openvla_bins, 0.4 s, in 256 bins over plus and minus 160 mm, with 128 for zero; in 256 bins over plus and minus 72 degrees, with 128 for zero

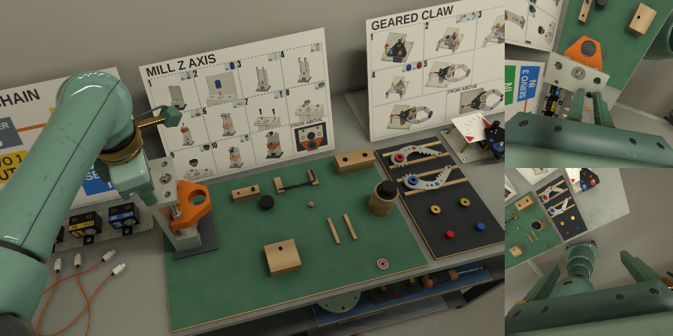R 518 -85 394, 7 58 81, 100 -6 -5, 110. L -179 41 599, 7 57 82, 37 74 -56, 18. Base. Camera 737, -7 -57 -82

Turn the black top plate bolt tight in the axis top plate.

128 128 128 128 128 128 255 128 128 128 128 128 128 0 128 128 128
